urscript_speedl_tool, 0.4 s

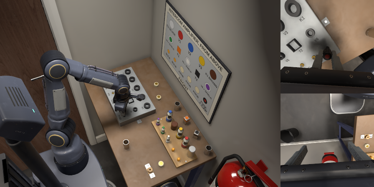R 87 1002 215, 0 100 1, -41 0 91, 110. L -87 1137 743, 0 100 0, -28 0 -96, 22. Camera 1224, 0 80 60, 100 0 0

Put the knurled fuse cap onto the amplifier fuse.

speedl(in_tool([0.000, 0.000, 0.000, 0.00, 0.00, 0.00]), a=5) # right
rq_move(0) # right
speedl(in_tool([0.003, 0.000, 0.009, 0.00, 0.00, 0.00]), a=5) # left
rq_move(255) # left
